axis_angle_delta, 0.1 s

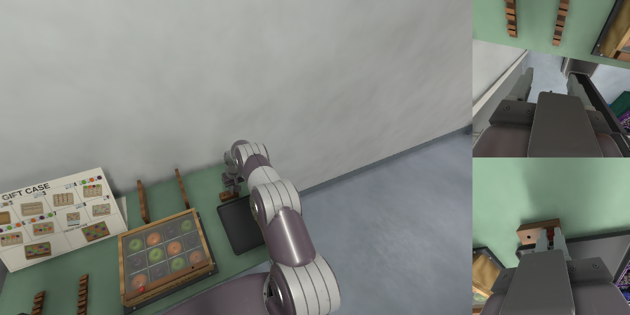R 564 -257 45, 0 0 -100, 0 -100 0, 14. L 243 407 169, -1 0 -100, 0 -100 0, 70. Base. Camera 16 -31 888, 63 -28 -72, -40 -92 0

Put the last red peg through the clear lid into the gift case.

right position: 0.0 0.0 0.1; gripper: 0.0
left position: 0.0 0.0 0.0
